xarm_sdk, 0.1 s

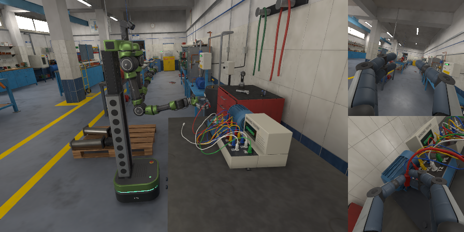R 678 -399 1112, 75 -65 -11, -61 -61 -51, 6, tips 0 -9 144, 12 13 146, -12 14 146. L 205 691 1328, -18 89 42, 98 15 11, 40, tips 0 29 146, 12 -28 147, -12 -28 146. Base. Camera 336 -1722 1531, 5 94 -35, 100 -7 -3
right.set_servo_cartesian([677.7, -398.9, 1111.6, -102.5, -58.2, -120.3])
right.set_gripper_position(38)
right.move_thumb(0.0, -9.0, 143.6)
right.move_index(11.5, 13.3, 146.0)
right.move_middle(-11.5, 14.0, 146.1)
left.set_servo_cartesian([205.4, 691.4, 1328.2, 14.4, -64.4, -94.5])
left.set_gripper_position(271)
left.move_thumb(0.0, 29.0, 145.7)
left.move_index(11.5, -28.4, 146.7)
left.move_middle(-11.5, -28.1, 146.2)
base.move(0.0, 0.0, 0.0)

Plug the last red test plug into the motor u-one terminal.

right.set_servo_cartesian([714.3, -437.2, 1094.3, -113.2, -80.3, -103.5])
right.set_gripper_position(0)
right.move_thumb(0.0, 7.3, 134.9)
right.move_index(11.5, -1.7, 140.0)
right.move_middle(-11.5, -1.0, 140.1)
left.set_servo_cartesian([205.4, 691.3, 1328.2, 14.4, -64.4, -94.5])
left.set_gripper_position(269)
left.move_thumb(0.0, 29.3, 145.4)
left.move_index(11.5, -28.3, 146.6)
left.move_middle(-11.5, -28.6, 146.4)
base.move(0.0, -0.1, 0.0)
